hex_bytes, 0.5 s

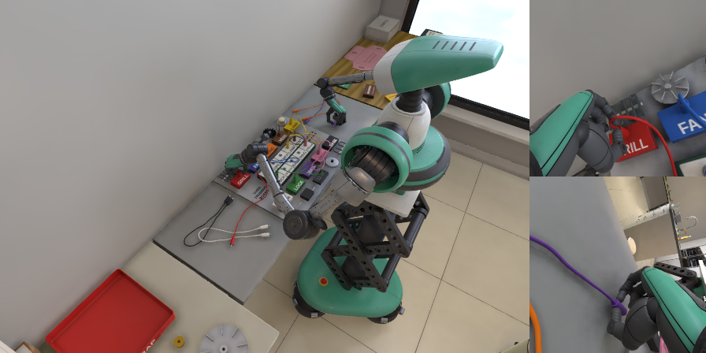R 356 1115 1339, -18 90 -40, 91 1 -40, 3, tips 18 33 107, 19 58 107, 7 45 63, -10 43 56, -22 42 51. L -108 1064 970, 1 100 3, 89 0 -45, 0, tips 17 -37 104, 19 -56 106, 6 -44 71, -10 -40 63, -21 -40 57. Base. Camera 1942, 0 75 67, 100 0 0

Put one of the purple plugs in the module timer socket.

800800800800800800FFF8008008008008008008008008008008008008008008007FE804817800800800FFB7FE7F47F88028107F78037FE7C18037FE7CB7F87FF7E0800800800
